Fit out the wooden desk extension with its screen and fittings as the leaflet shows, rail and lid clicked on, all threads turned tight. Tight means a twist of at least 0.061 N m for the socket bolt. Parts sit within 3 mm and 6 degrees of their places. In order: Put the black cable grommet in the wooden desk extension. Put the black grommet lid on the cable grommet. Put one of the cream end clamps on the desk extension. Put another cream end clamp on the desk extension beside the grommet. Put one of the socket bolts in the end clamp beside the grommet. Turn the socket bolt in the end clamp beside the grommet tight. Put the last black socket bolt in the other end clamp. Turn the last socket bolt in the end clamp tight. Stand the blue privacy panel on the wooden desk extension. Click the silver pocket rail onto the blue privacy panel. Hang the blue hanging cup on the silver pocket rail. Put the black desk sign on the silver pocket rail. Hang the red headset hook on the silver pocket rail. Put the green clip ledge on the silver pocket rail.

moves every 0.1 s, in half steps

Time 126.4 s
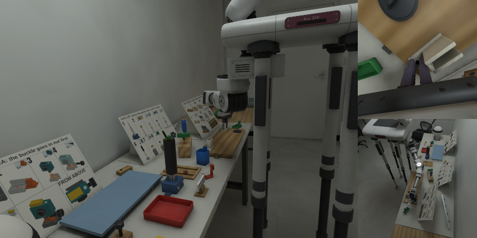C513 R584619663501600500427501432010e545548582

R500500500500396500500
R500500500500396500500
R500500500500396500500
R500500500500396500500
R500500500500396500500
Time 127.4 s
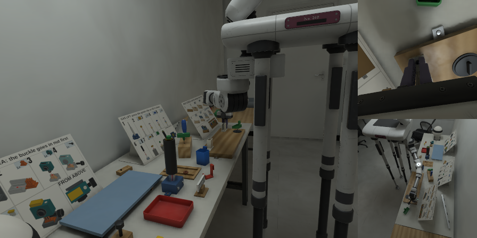C513 R584619663501600500590499457010e545548582

R500500500500396500500
R500500500500396500500
R500500500500398500500
R502500499500402500490
R502500499500426500500
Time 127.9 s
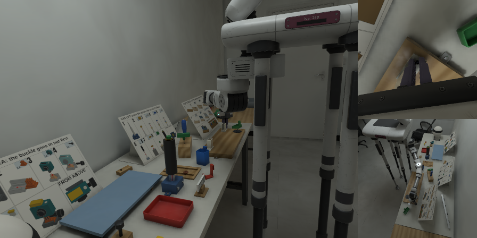C513 R584619663501600500589499546010e546547582

R500500500500456500500
R498500501500480500500
hold
R500500500
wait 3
R500500500500530500500
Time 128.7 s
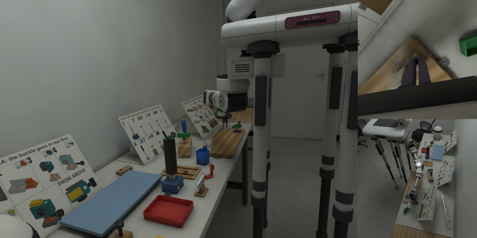C513 R584619663501600500582499558007e545547582

R500500500500562500500
R500500500500584500500
R500500500500596500500
R500500500500602500500
R500500500500604500500
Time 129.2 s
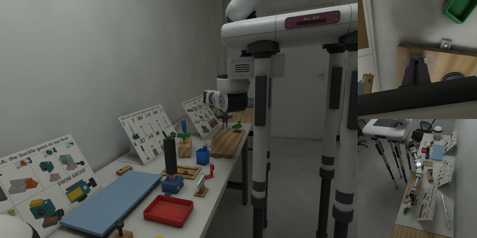C513 R584619663501600500599499484007e545548582

R500500500500604500500
R500500500500604500500
R500500500500604500500
R500500500500604500500
R500498500500604500500
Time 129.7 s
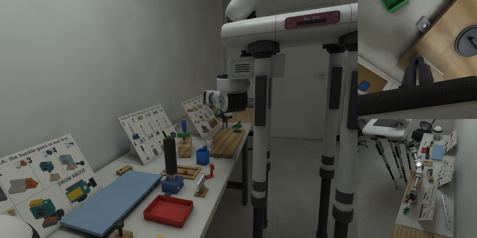C513 R584619663501600500543500410007e545548582

R500496500500604500500
R500494500500604500500
R500494500500604500500
R500494500500604500500
R500496500500604500500
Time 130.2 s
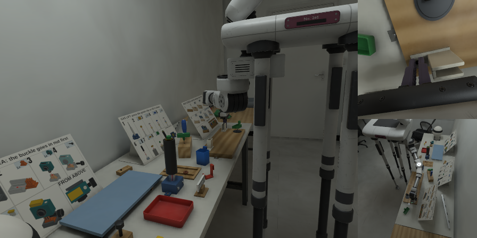C513 R584619663501600500450501413007e545548582

R500496500500604500500
R500496500500604500500
R500496500500606500500
R500496500500600500500
R500498500500574500500
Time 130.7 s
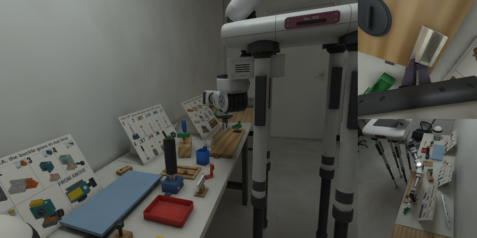C513 R584619663501600500400501491007e545548582

R500498500500544500500
R500498500500522500500
hold
hold
R500498500500500500510
R500498500500500500503
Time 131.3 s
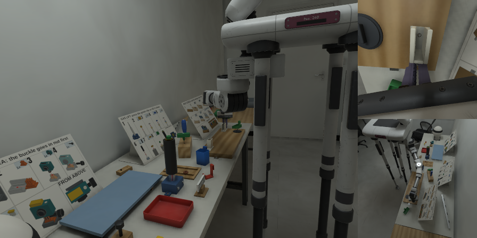C513 R584619663501600500401501512006e545548582

R500492500
R500466500
R498436497500498500500
R489416481500490500500
R480410460500480500513
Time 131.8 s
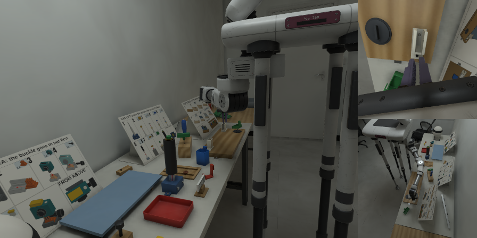C513 R583607662501600500400501509009e540541581

R464420433499462498500
R451436410499448498500
R446446399497440499500e378468445
R447448396497438499500
R445450397497436499500
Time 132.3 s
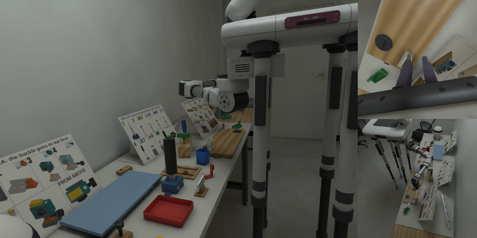C513 R569587636501600501409501458022e510530570

R443454398497434499500
R444458403497434499500
R441464405497434499500
R438468409497434499500
R435472411497434499500
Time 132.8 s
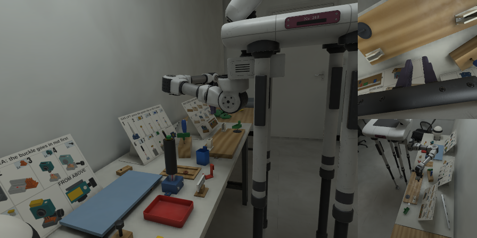C513 R552577611500600501450501414022e488521550

R433478415499434498500
R430484417499434498500
R427488421497434499500
R424492423497434499500
R422496427499434498500
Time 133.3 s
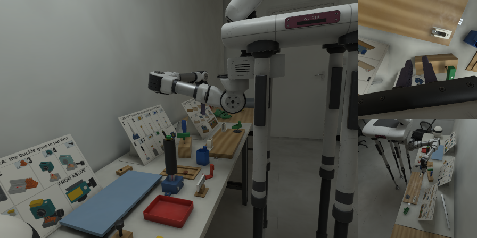C513 R535574592500600501502501400022e474515523

R423498429499434498500
R424500431498436501500
R424500431498436501500
R422500432497434499500
R422500432499434498500
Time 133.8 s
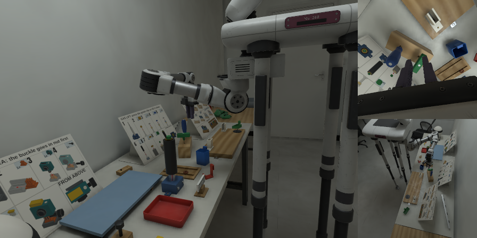C513 R511574572501600501565500424022e469512493

R422500432500436500500e508500391
R422500432498436501500
R422500432498436501500
R421502430498436501500
R420504431500436500500
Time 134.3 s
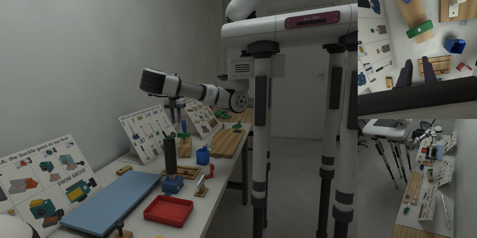C513 R490574553500600501597500474022e474511465

R419508434500436500500
R416514436498436501500
R413520438498436501500
R411528444500436500500
R409534448500436500500
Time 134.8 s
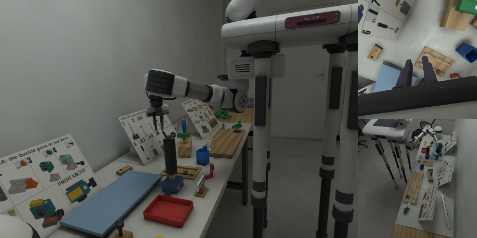C513 R466579537500600501594499534022e482512448

R407542452498436501500
R405548456498436501500
R404556461500436500500
R404564466500436500500
R402568470498438501500
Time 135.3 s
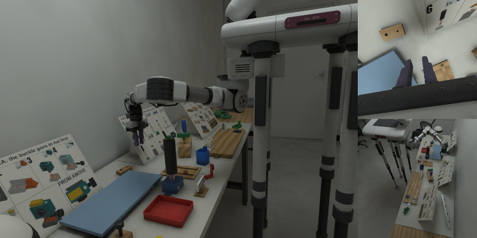C513 R440594526501600501558499582022e481518446

R402572470498438501500
R402574470499440503500
R409574472499444503500
R433572480501460502500
R462564490501474502500
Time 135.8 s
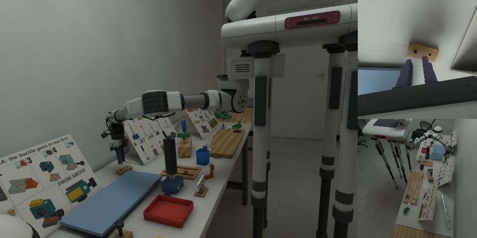C513 R418613519501600501513499599022e476530452

R483538497
R494512502
R499500503498500501500
hold
hold
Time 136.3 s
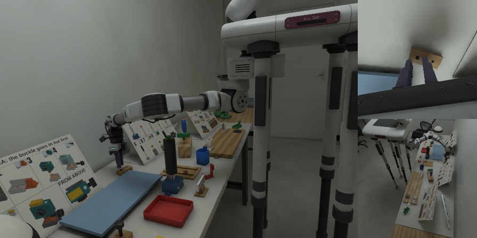C513 R417616519500600500510500600022e475533453

R501512502
R501524502
R500528500
R500522500
R500512500
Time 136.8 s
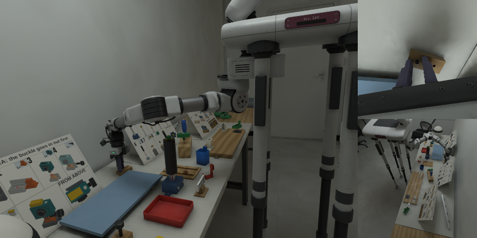C513 R417622519500600500510500599022e474535454

R500504500
hold
R500500500501500502478
hold
hold
hold
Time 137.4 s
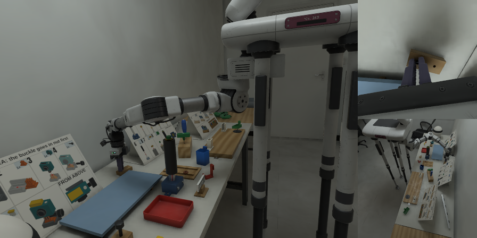C513 R417622519499600501510499599007e474536454

hold
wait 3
R503470501
R511440505500502500500
R542428520500506500500
R575436536500512500500e515458480
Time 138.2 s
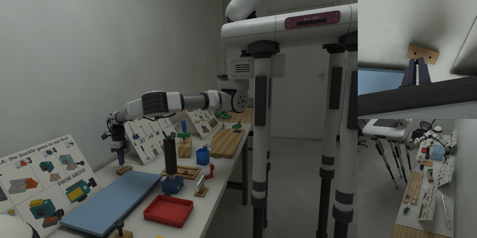C513 R421612521499600501512499599007e476529452

R578450537499512498500e513468484
R563464530499508498500
R536480517
hold
hold
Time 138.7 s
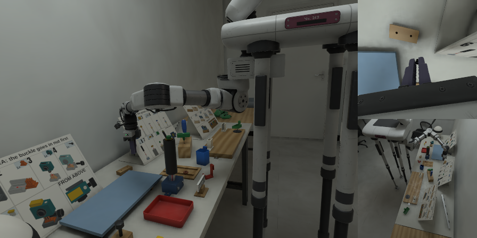C513 R434603527499600500518500598007e478523450

R500502500502502499500
hold
R500500500500500500500
B499500500
B495496500
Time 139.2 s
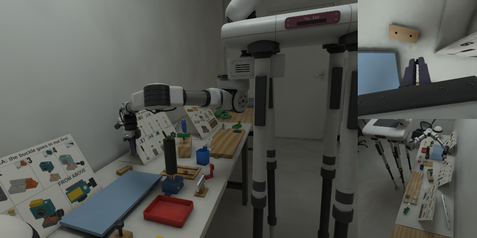C513 R434604527500600501519499598007e478524449

B486489500
R503498501 B477481500
B468474501
B461468501
B456464501
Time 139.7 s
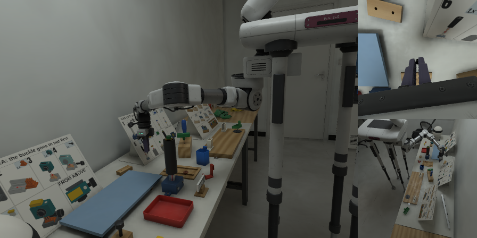C513 R454604532500600501519499598007e495524453

B453462501
B453461501
B454462501
B458465500
B463470500
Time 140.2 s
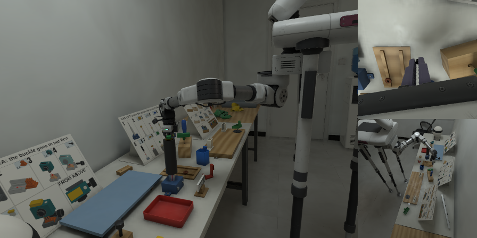C513 R485603540499600501518499598007e526524461

B470476500
B479483501
B489490501
hold
hold
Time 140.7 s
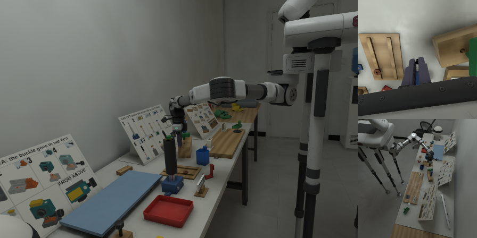C513 R494603542499600501518499598007e538524464

hold
hold
hold
hold
hold
R522496512500488500500
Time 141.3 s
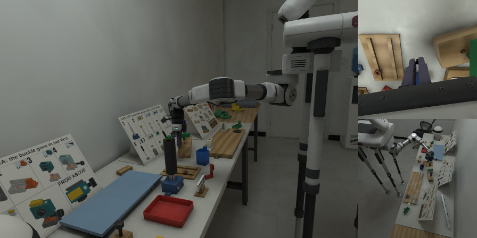C513 R494604542499600501518499598007e538524464

R549492522500476500500
R571490534500462500500
R583488541500450500500
R590486543499444498500
R590488543501444497500
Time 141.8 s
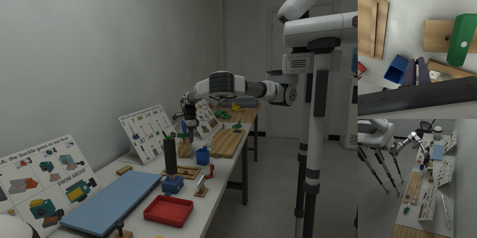C513 R513601550499600500481500598007e538518466

R590490543502444499500
R588494542500446500500
R568510533499460498500
R543524521501476497500
R521520510502488499500
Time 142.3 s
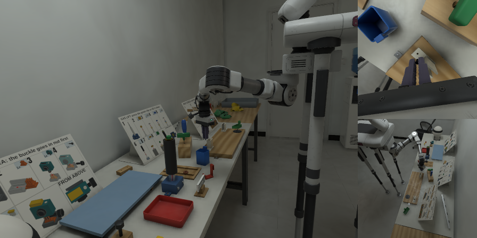C513 R533602560500600500444500583007e536514473

R506506501500496500500
R500500500
hold
hold
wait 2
R497500499
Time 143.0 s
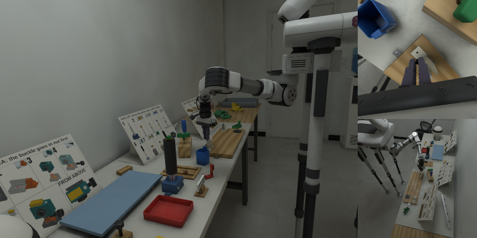C513 R533603560500600500442500582007e536514474

hold
hold
hold
R501522502
R504544502
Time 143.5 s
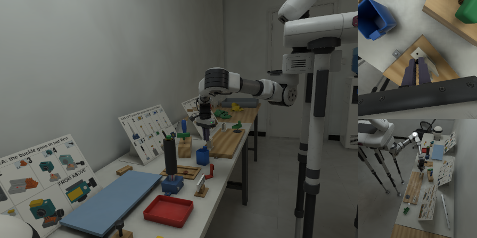C513 R533606560500600500442500582007e535515474

R504554502
R504548502
R503530501
hold
hold
hold
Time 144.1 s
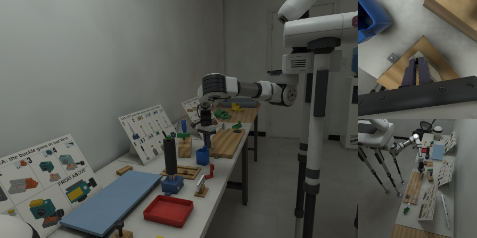C513 R534614560500600500442500582007e533521476

hold
R501506502
R503512501501498502500
R502510499
R502506499
R500504500
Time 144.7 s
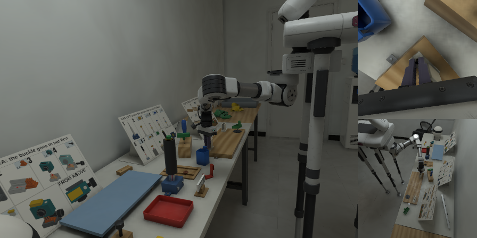C513 R534616560499600501442499581007e533522476

R500504500
R500504500
R500504500
R498504501
R498506501
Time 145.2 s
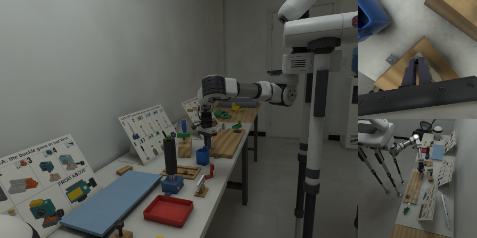C513 R534617560499600501442499581007e533522476

R500506500
R500506500
hold
hold
R500502500500530500500
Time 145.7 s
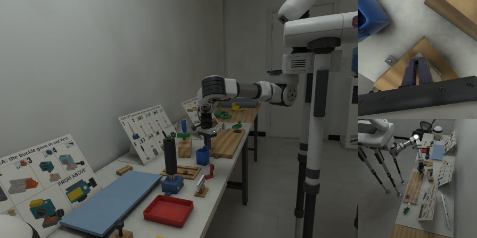C513 R534618560499600501442499581007e532523477

R500500500500564500500
R500500500500586500500
R500500500500598500500
R500500500500602500500
R500500500500604500500
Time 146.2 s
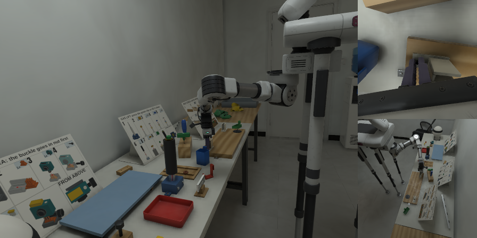C513 R534618561500600501516499599007e532522477

R500500500500604500500
R500500500502604499500
R500500500502604499500
R500500500501604502500
R500500500501604502500
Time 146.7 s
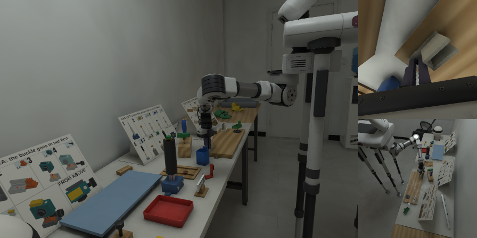C513 R534618561500600501590499543007e532521477

R500500500500604500500
R499500498500604500500
R499500498500604500500
R499500498500604500500
R499500498501606502500
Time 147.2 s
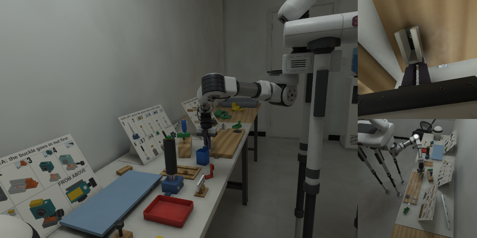C513 R534618561501600501586500449007e532521478

R499500498501606502500
R499500498498604501500
R499500498498604501500
R499500498500604500500
R499500498501604502500
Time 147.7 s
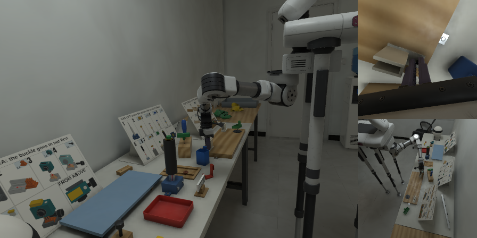C513 R534619561501600500515500401007e532520478

R499500498501604502500e501504497
R497500499500604500500
R497500499500604500500
R497500499501604502500
R497500499499600503510
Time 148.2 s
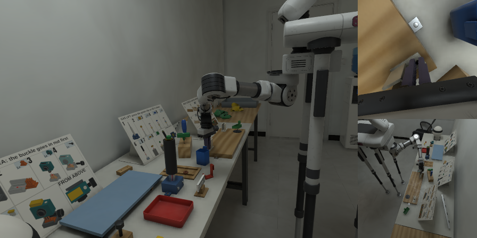C513 R534619560501600500427501431007e532521478

R497500499499576503503
R497500499501546502500
R500500500500520500500
R501500502500506500500
hold
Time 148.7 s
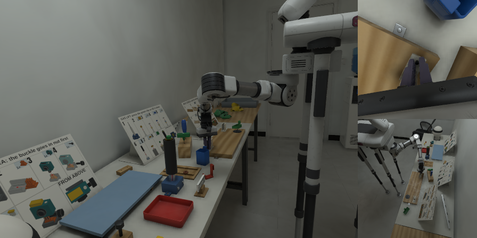C513 R534619560500600500403500474010e532520478

R500500500
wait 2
R500500500500470500500
R500500500500436500500
R500500500500414500500
R500500500500402500500
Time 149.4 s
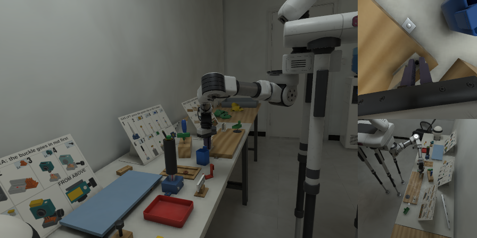C513 R534619560500600500421500439010e532520478

R500500500500396500500
R500500500500396500500
R500500500500396500500
R500500500500394500500
R500500500500394500500
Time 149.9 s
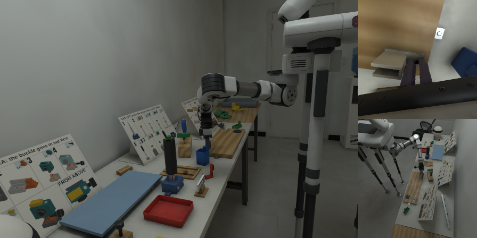C513 R534619560500600500496500400010e532521478

R500500500500396500500
R500500500500396500500
R500500500499396498500
R500500500499394498500
R500500500500394500500
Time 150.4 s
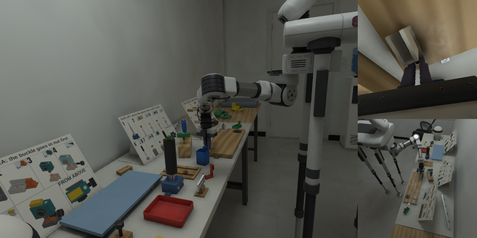C513 R534619560500600500586500450010e532521478

R500500500500396500500
R500500500500396500500
R500500500500396500500
R500502500500396500500e500510493
R500500500500394500500
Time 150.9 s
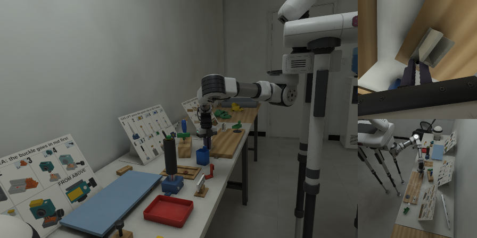C513 R534619560500600501594499534010e532522477

R500500500500394500500
R500500500500396500500
R500500500500396500500
R500500500499396498500
R500500500499394498500
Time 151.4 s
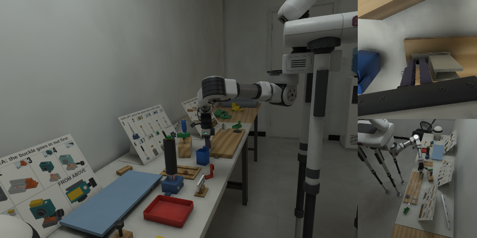C513 R534619560500600501524499597010e532524476

R498500501500394500500
R500500500500396500500
R501500502500396500500
R501500502500400500490
R500500500499426498500
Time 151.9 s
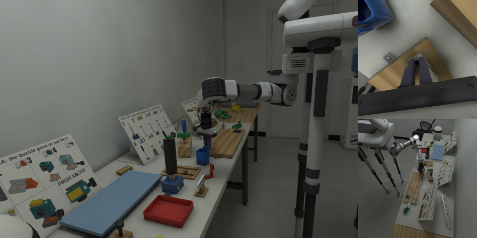C513 R534619561500600502426499568010e532525476

R500500500499454498500
R500500500500478500500
hold
hold
hold
hold
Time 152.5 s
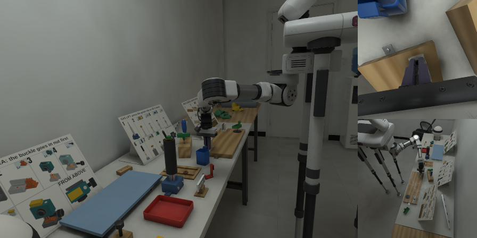C513 R534619560500600501414499551007e532525476

R500500500500532500500
R500500500500564500500
R500500500500586500500
R500500500501598502500
R500500500501602502500
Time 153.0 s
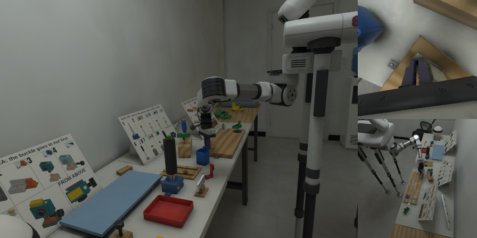C513 R534619560500600501466499594007e532524476

R500500500500604500500
R500500500500604500500
R500500500501604502500
R500500500501606502500
R500500500500606500500
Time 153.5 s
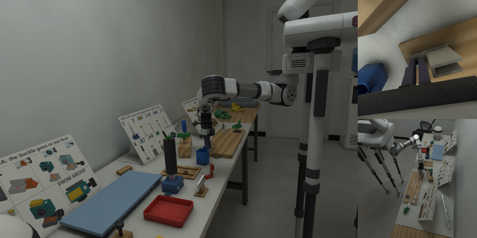C513 R534619561500600501559499581007e532523477

R499500498500604500500
R499500498500604500500
R499500498500604500500
R499500498500604500500
R499500498500604500500
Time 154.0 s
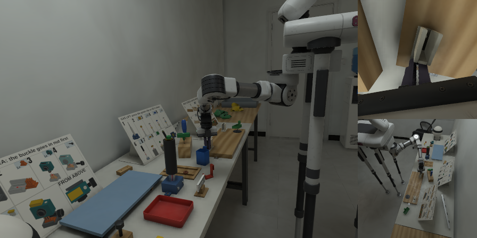C513 R534619561501600501600499497007e532522478

R499500498500606500500
R499500498501606502500
R499500498501604502500
R499500498500604500500
R499500498498604501500
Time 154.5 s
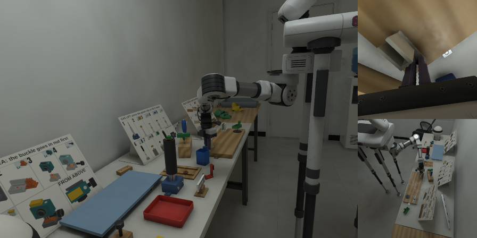C513 R534619561501600501561500421007e532521478

R499500498499604503500
R497500499500604500500e499506496
R497500499500606500500
R497500499501606502500
R497500499501604502500
